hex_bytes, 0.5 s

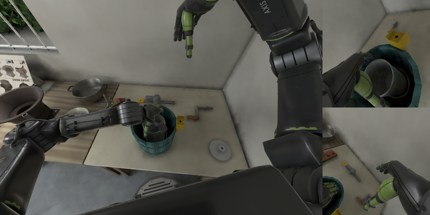R 69 171 389, 0 100 0, -22 0 98, 96, tips 15 -12 123, 21 106 124, 4 106 125, -13 107 122, -28 104 102. L -34 484 282, -2 100 -1, -47 -2 -88, 96, tips 15 26 115, 21 -120 116, 4 -120 117, -12 -120 113, -28 -116 93. Base. Camera 1432, 0 79 62, 100 0 0

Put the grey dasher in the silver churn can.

8008008008008008000008008008008008008008008008008008008008008008007FF8006257E780F801000800800800800800800800800800800800800800800800800800800
